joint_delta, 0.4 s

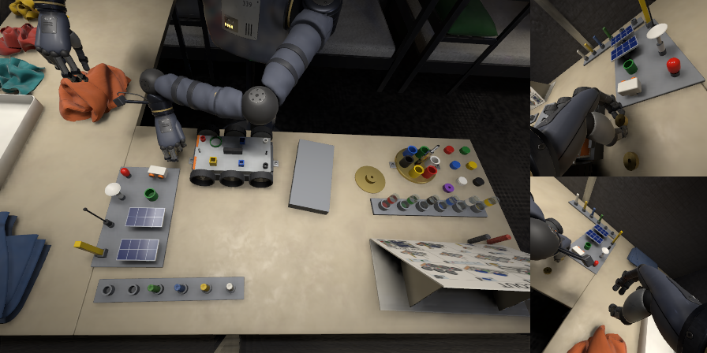R joints 97 77 -79 119 89 -69 19, 482 -291 243, -1 1 -100, 91 42 0, 25, tips 15 27 124, 24 67 125, 6 67 125, -10 40 66, -21 39 59. L joints 77 -2 -95 85 48 -108 127, 506 -59 34, 0 0 -100, -75 -66 0, 19, tips 15 -31 124, 24 -65 125, 6 -64 125, -10 -42 57, -21 -41 52. Torso joints 701. Base. Camera 806 360 744, -44 -14 -89, -41 91 6

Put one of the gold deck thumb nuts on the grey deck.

R503499502499503496500499t500500500i500500500m500500500r500500500l500500500 L634565469613673476610486t500492498i499503499m500504498r499498499l500500500 T498 B500500500
